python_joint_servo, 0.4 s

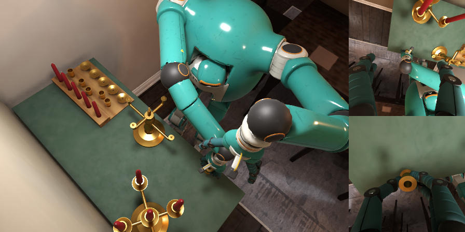R joints 113 -6 -105 56 -70 64 13, 395 204 59, 0 -1 -100, -39 -92 1, 14, tips 0 -17 145, 12 14 147, -12 13 147. L joints 113 62 -59 84 -74 115 -37, 489 209 442, 0 0 -100, 0 -100 0, 126, tips 0 75 145, 12 -74 147, -12 -74 147. Torso joints 458. Base. Camera 746 138 1014, -44 -17 -88, -52 85 10
right.servo_j([1.969, -0.112, -1.831, 0.976, -1.223, 1.110, 0.235])
right.gripper.move(0.014)
right.move_thumb(0.000, -0.017, 0.145)
right.move_index(0.012, 0.014, 0.147)
right.move_middle(-0.012, 0.013, 0.147)
left.servo_j([1.979, 1.090, -1.037, 1.466, -1.284, 2.005, -0.649])
left.gripper.move(0.126)
left.move_thumb(0.000, 0.075, 0.145)
left.move_index(0.012, -0.074, 0.147)
left.move_middle(-0.012, -0.074, 0.147)
torso.move(0.458)
base.move(0.000, 0.000, 0.000)

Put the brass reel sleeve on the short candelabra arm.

right.servo_j([2.113, 0.155, -1.846, 1.404, -1.210, 1.040, 0.369])
right.gripper.move(0.000)
right.move_thumb(0.000, -0.005, 0.140)
right.move_index(0.012, 0.005, 0.143)
right.move_middle(-0.012, 0.005, 0.143)
left.servo_j([1.985, 1.092, -1.035, 1.467, -1.283, 2.008, -0.646])
torso.move(0.457)
